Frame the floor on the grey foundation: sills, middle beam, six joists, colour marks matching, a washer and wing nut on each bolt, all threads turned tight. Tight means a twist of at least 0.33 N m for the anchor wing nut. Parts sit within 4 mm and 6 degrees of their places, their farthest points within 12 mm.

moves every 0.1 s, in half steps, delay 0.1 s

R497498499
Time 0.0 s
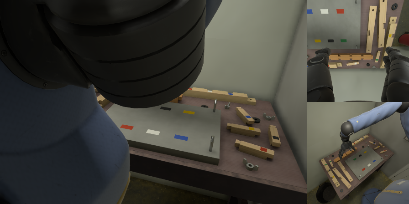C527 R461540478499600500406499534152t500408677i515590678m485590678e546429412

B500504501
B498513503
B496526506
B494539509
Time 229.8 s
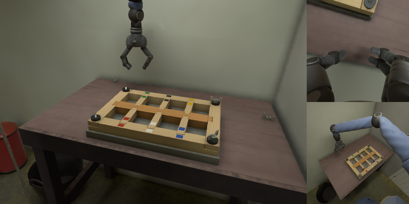C527 R477586532500600500400500509062t500457668i515541670m485541670e522461441

R404498560500486500500
R404496560500482500500
R402498560500476500500
R409496556503470500500
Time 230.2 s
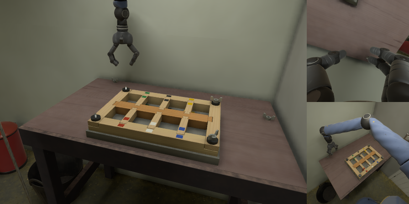C527 R457585545500600499400500499062t500457668i515541670m485541670e502461454

R417496553503466500500
R438496538503464500500
R455496524502462499500
R470500517502460499500
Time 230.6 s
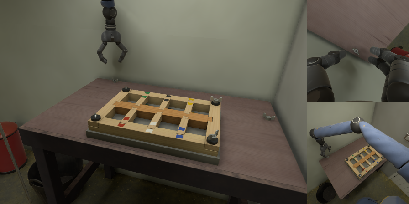C527 R441586556500600500403500476062t500457668i515541670m485541670e483462462

R473508514500460500500
R475528513501462502500
R476550512503466500500
R481566508502476499500
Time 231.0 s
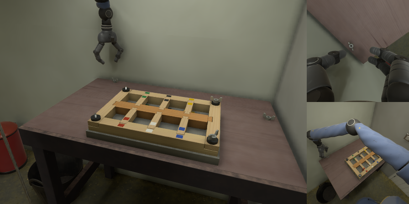C527 R435588560500600500414500449062t500457668i515541670m485541670e474462465

R487570503502484499500
R492566499
R499556498502496499500
R499538498
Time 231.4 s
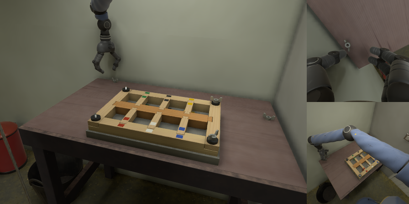C527 R433603562500600500421500438062t500457668i515541670m485541670e466472466

R496524498
R497510497
hold
hold
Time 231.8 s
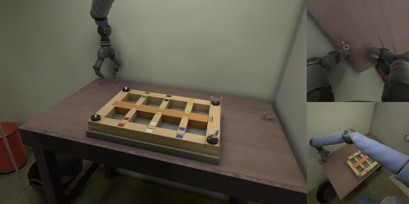C527 R432609562501600501422501438061t500457668i515541670m485541670e464476466

hold
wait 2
R499496496
hold
hold
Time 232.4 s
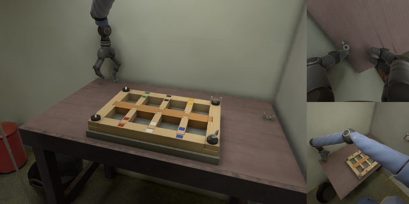C527 R433609562500600501422501438061t500457668i515541670m485541670e464476466

hold
R499508496
R499518496
R499528496
R497530497
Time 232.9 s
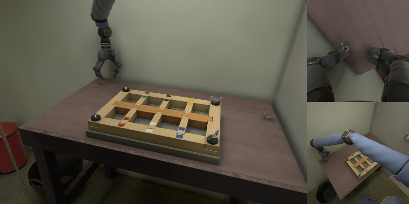C527 R433612561500600500422500438061t500457668i515541670m485541670e463478466

R498528494
R498520494
R498508488
R498500481
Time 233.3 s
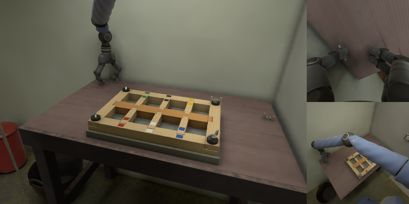C527 R433618561501600501422501438061t500457668i515541670m485541670e461482466

R498500473t500500501
R499500467
R498500463
R498500463
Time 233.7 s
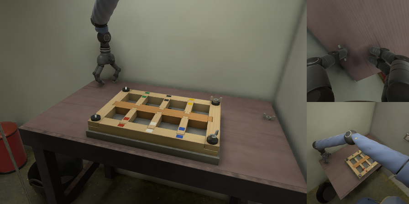C527 R433618556501600501422501438062t500457668i515541670m485541670e467481465

R500500462
R498500463t500501500
R498500466
R497500474
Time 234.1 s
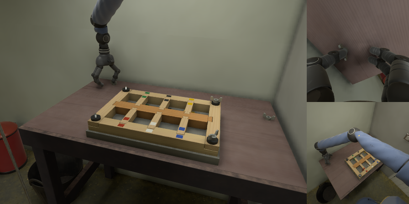C527 R432618550501600501422502438061t500457668i515541670m485541670e475479463

R499500483
hold
R498500494498500501500
Rt500501501
hold
